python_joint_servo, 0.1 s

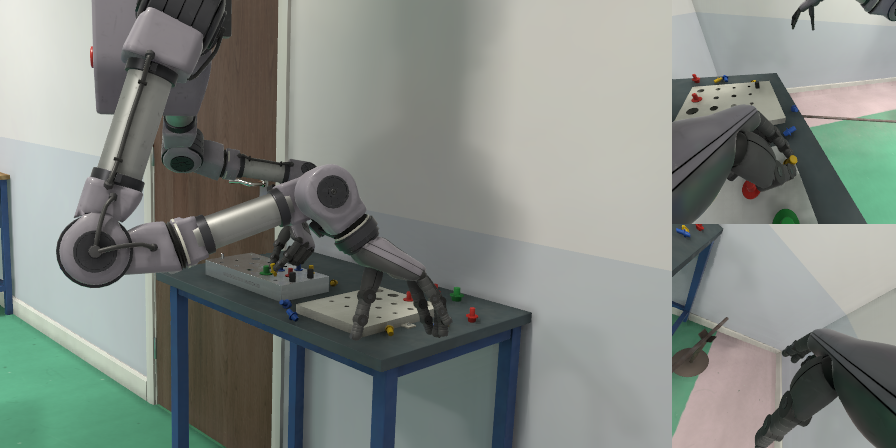R joints -25 12 134 0 -72 0, 335 -329 158, 1 -19 -98, 100 8 -1, 96, tips 15 -12 123, 26 105 124, 5 106 125, -16 106 122, -40 102 103. L joints -4 44 83 87 -96 -53, 270 421 71, -57 -20 -80, -49 86 13, 1, tips 15 -34 124, 21 -56 126, 5 -44 66, -12 -41 59, -27 -39 53. Torso joints 614. Base. Camera 21 -1318 500, 21 96 -18, 98 -21 3
right.servo_j([-0.437, 0.209, 2.339, -0.003, -1.257, 0.003])
right.gripper.move(0.096)
right.move_thumb(0.015, -0.012, 0.123)
right.move_index(0.026, 0.105, 0.124)
right.move_middle(0.005, 0.106, 0.125)
right.move_ring(-0.016, 0.106, 0.122)
right.move_little(-0.040, 0.102, 0.103)
left.servo_j([-0.070, 0.771, 1.442, 1.512, -1.676, -0.917])
left.gripper.move(0.001)
left.move_thumb(0.015, -0.034, 0.124)
left.move_index(0.021, -0.056, 0.126)
left.move_middle(0.005, -0.044, 0.066)
left.move_ring(-0.012, -0.041, 0.059)
left.move_little(-0.027, -0.039, 0.053)
torso.move(0.614)
base.move(0.000, 0.000, 0.000)

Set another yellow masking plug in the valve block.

right.servo_j([-0.437, 0.210, 2.339, -0.002, -1.257, 0.004])
left.servo_j([-0.048, 0.748, 1.413, 1.490, -1.701, -0.918])
left.gripper.move(0.000)
left.move_thumb(0.017, -0.039, 0.123)
left.move_index(0.020, -0.050, 0.124)
left.move_little(-0.028, -0.039, 0.054)
